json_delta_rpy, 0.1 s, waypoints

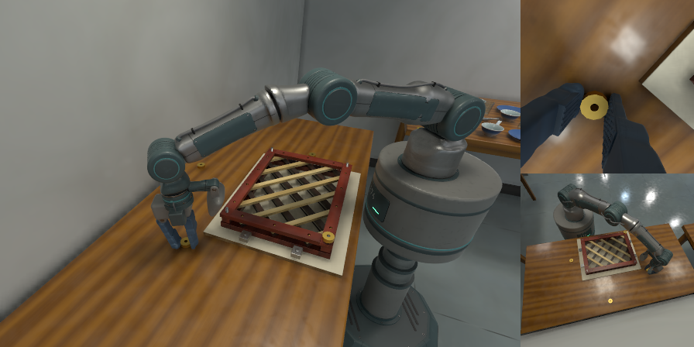R 740 220 13, -10 0 -100, -100 -1 10, 27. Base. Camera 585 742 576, -3 -83 -56, -100 3 2

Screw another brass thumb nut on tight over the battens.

{"arm": {"position": {"x": -0.6, "y": -0.1, "z": -0.1}, "rotation": {"roll": 0.1, "pitch": -0.1, "yaw": 0.0}, "grip": 0.19}, "base": {"forward": -0.4, "left": -0.8, "turn_left": 0.0}}
